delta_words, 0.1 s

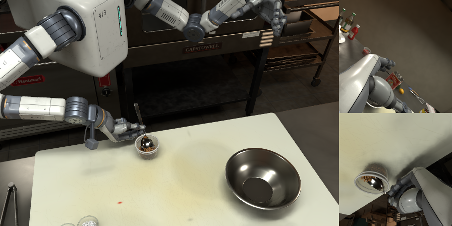R -82 719 690, 93 17 33, -23 96 14, 0, tips 15 39 124, 24 51 125, 6 52 125, -11 43 56, -22 42 51. L 231 393 784, -58 13 -81, -80 11 59, 96, tips 15 12 123, 21 -106 124, 4 -106 125, -13 -107 122, -28 -104 102. Camera 785, 1 69 73, 100 -1 0

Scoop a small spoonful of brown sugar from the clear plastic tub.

R left 4 up 5 tipnear 3 ccw 4 tipright 1t502517493i498493497m499493496r500500500l501500501 L right 0
